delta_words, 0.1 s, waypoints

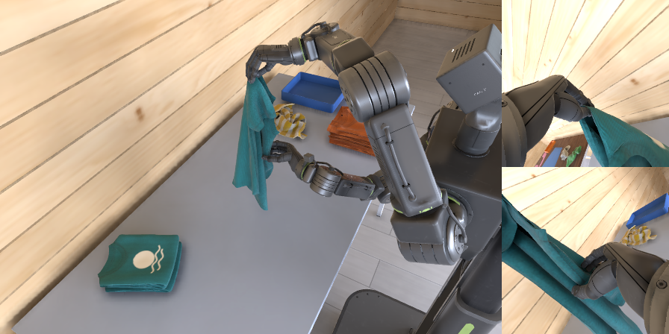R 13 709 823, -98 4 18, 18 0 98, 37, tips 13 14 105, 18 63 106, 3 64 105, -10 64 102, -23 68 92. L -19 460 832, -58 82 -3, 82 57 -8, 0, tips 10 -35 104, 19 -40 105, 3 -41 106, -11 -38 102, -24 -40 92. Base. Camera 981, -3 68 73, 100 5 0

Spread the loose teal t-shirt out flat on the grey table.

R right 2 down 1 close 9t500503500i500494500m500495500r500495500l500496500 L near 1 tipaway 0 open 1t507468481i496517491m501512494l500500500 B500499500
